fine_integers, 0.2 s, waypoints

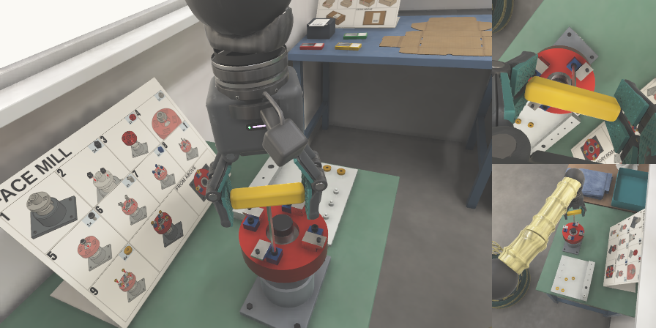R 742 185 263, 0 0 -100, 96 28 0, 83. Base. Camera 658 434 522, 30 -73 -61, -95 -28 -14
74190,18525,26349,18806,25115,-9,8269,0,0,0

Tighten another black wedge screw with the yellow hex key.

74181,18603,26432,23978,20245,-24,7262,1,5,3
